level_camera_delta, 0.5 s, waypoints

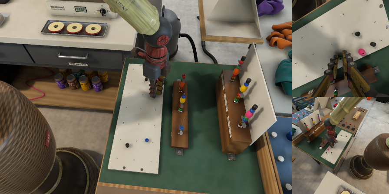R 31 643 473, 0 100 0, 51 0 86, 12. Camera 665, 0 82 57, 100 1 0

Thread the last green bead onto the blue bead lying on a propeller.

R500483500500500500496
